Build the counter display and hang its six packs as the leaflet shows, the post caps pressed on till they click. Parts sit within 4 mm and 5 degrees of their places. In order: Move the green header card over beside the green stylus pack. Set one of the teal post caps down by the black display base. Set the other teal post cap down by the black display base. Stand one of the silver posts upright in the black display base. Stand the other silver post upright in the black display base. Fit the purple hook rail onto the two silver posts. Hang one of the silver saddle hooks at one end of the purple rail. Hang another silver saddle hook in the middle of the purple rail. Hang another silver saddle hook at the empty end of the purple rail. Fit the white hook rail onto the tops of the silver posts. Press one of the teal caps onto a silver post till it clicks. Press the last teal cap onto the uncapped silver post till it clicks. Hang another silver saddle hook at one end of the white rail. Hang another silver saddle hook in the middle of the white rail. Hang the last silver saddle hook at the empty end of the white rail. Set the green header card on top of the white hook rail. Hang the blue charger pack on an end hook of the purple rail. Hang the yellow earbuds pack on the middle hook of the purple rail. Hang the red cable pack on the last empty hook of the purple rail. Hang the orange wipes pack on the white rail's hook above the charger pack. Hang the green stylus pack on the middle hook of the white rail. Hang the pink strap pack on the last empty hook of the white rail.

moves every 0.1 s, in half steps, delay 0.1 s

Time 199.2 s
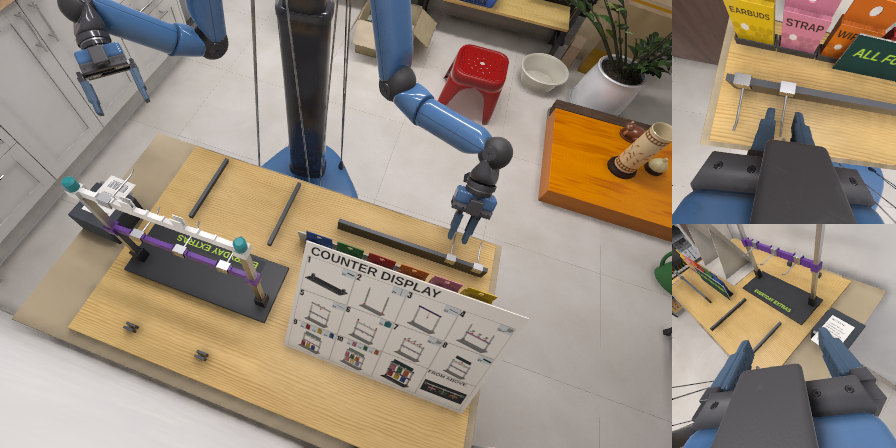C562 R385665412538556427411500454094e420675490 L589712355480581445406500534026e549670449

hold
L500500500
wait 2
L498508494
L496518489
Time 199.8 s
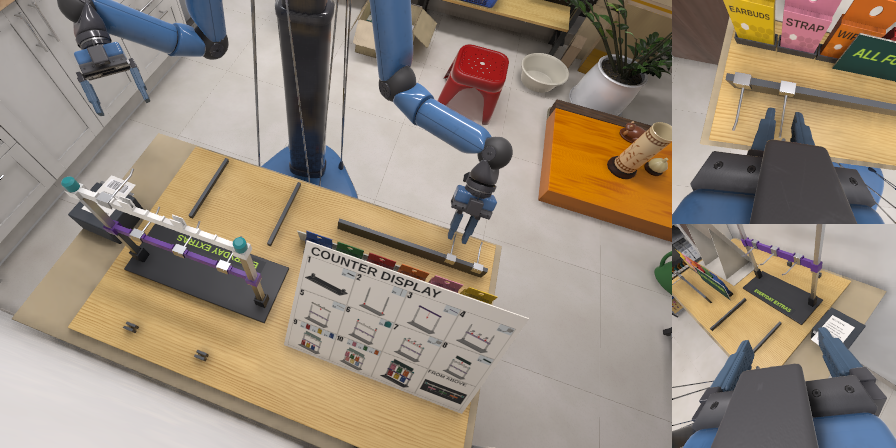C562 R385665412538556427411500454094e420675490 L589712355480581445406501534026e549670449

L494526483
L493528479
L493526479
L495520485
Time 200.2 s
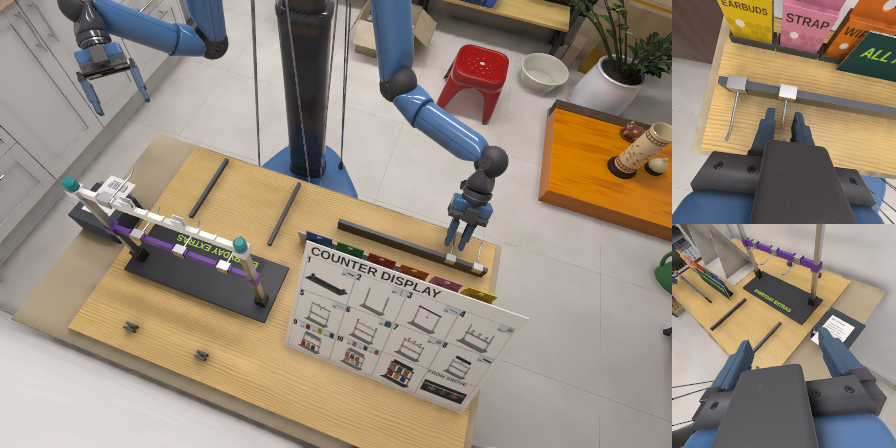C562 R385664412538556427411500454094e420675490 L588717351480581445406500534026e550669447

L498510494
hold
hold
L500500500500500500474
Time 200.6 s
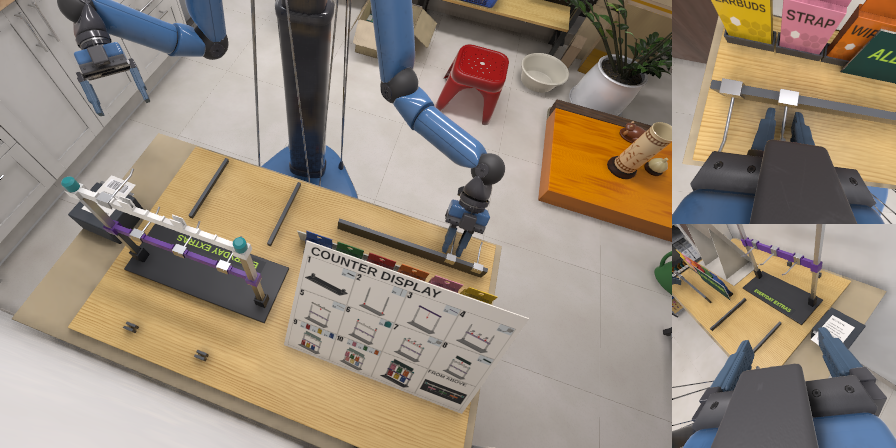C562 R385665412538556427411500454094e420675490 L587720349480581445406501534026e550669445

hold
hold
hold
hold
hold
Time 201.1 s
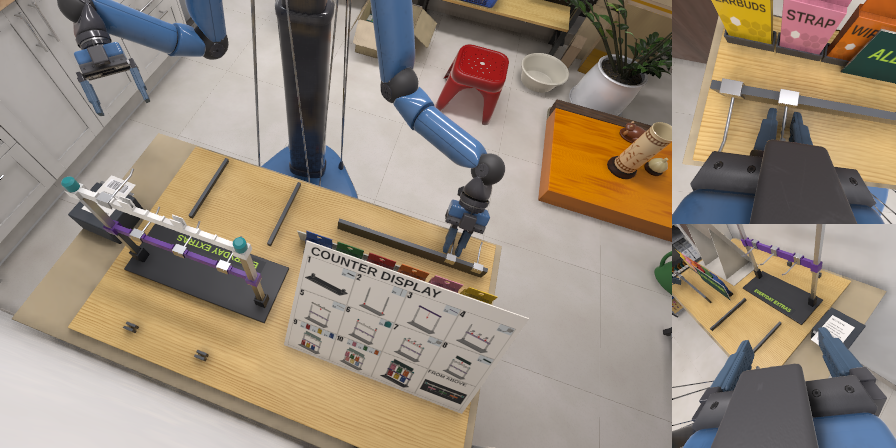C562 R385665412538556427411500454094e420675490 L587720349480581445406501534014e550669445

hold
hold
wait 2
L500486500
L500474500
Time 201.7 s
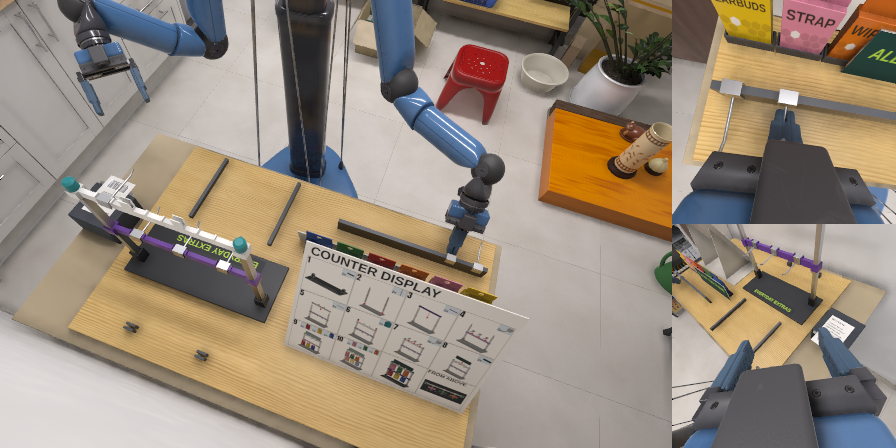C562 R385665412538556427411500454094e420675490 L587720349480581445406501534003e550669445

L498462501
L490452501
L469452502
L448454501
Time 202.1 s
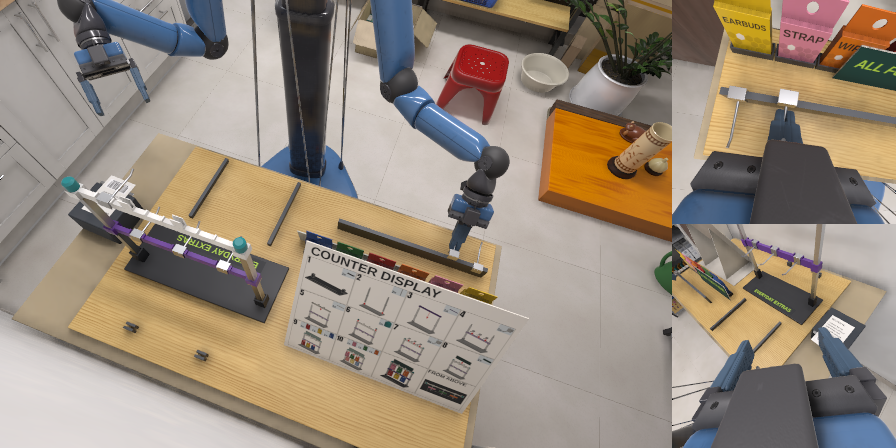C562 R385664412538556427411500454094e420675490 L586712349481581445406501534003e550669446

L427454502
L412454502
L408452502500502500500
L408452502
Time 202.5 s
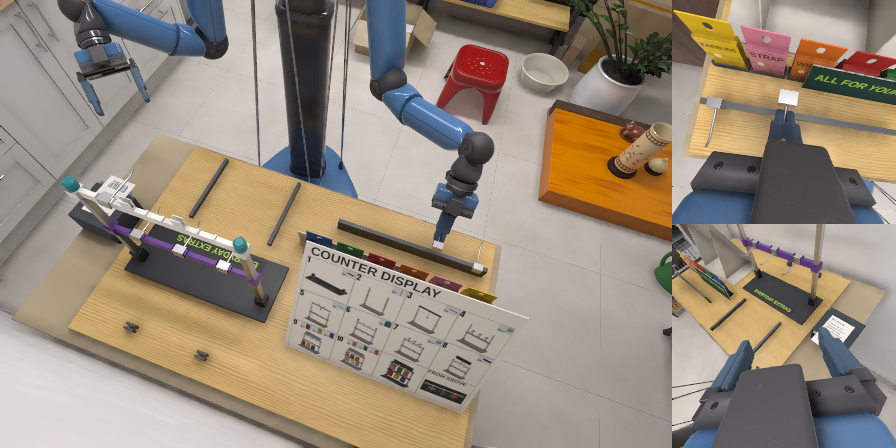C562 R385665412538556427411500454094e420675490 L571702350481581445406501534003e543671450

L408454502
L408456502
L408456502
L406456502
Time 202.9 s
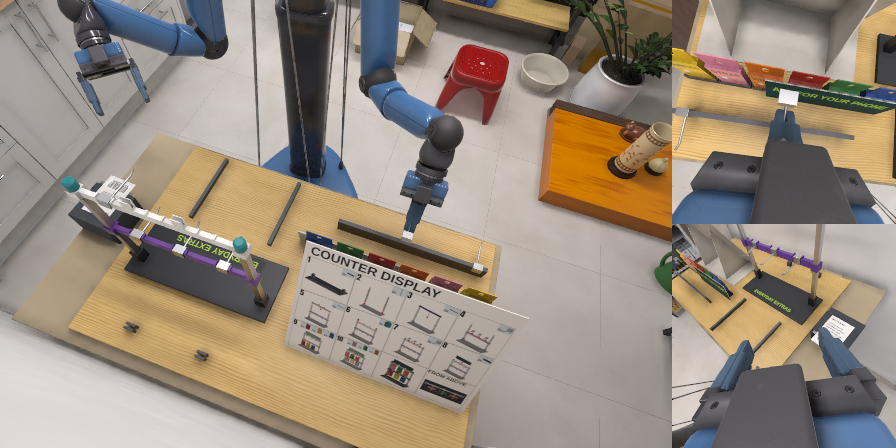C562 R385665412538556427411500454094e420675490 L550692351481581445406501534003e536673453

L406456502
L408456502
L410458501
L414460502
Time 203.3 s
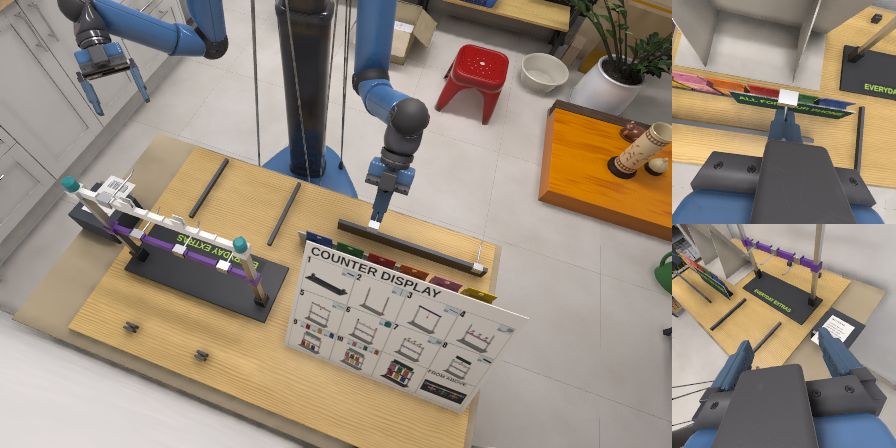C562 R385665412538556427411500454094e420675490 L529682352481581445406501534003e532673453

L429468501
L445476500
L451478500
L449474500
